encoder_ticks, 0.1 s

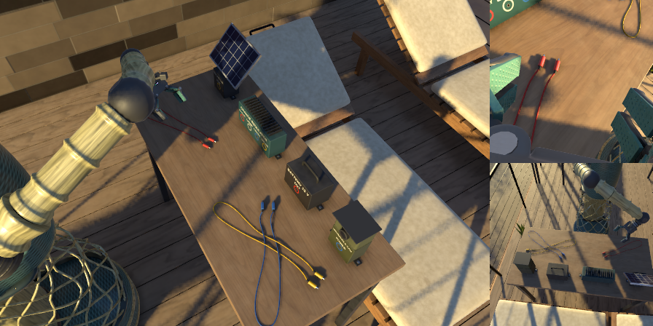R joints 116 -7 59 87 96 98 147, 723 147 175, 31 -63 -71, -89 -45 1, 109. Torso joints 646. Base. Camera 411 -889 1277, 31 50 -81, 86 -51 1
3371,1963,2723,3038,3143,3168,3717,109,646,0,0,2048

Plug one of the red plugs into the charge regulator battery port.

3362,1947,2695,3020,3122,3172,3713,69,646,0,0,2048
